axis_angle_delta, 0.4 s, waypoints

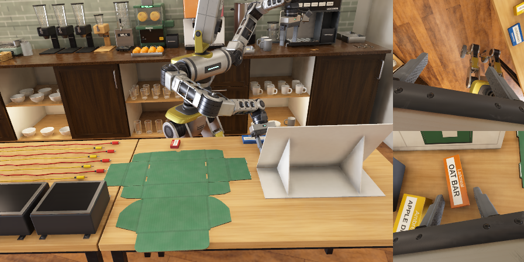R 495 -54 20, 59 -32 -74, -48 -88 0, 56. L 314 344 410, 0 0 -100, 0 -100 0, 110. Base. Camera 1100 -1042 702, -66 60 -46, 69 72 -4

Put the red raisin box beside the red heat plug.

right position: -1.3 -0.3 3.8; rotation: 0.20 0.90 0.39 4.0
base: 0.0 0.0 0.0
